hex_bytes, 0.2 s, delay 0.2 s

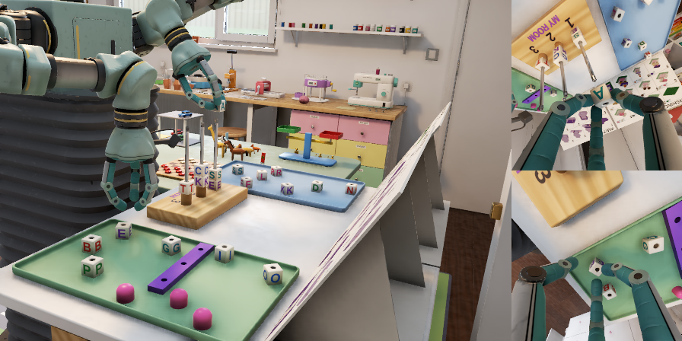R -224 320 842, -2 100 0, 11 0 -99, 33, tips 0 -40 147, 15 8 146, -15 8 147. L -88 148 1069, 55 80 -25, 42 -1 91, 20, tips 0 32 148, 10 -6 148, -9 -6 148. Base. Camera 395, 2 28 96, 100 -5 0

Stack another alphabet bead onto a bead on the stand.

7FE8077FF7FF7FE80AC3F8008008008008008008008008007FC800803800800800F5F800800800800800800800800800800800800
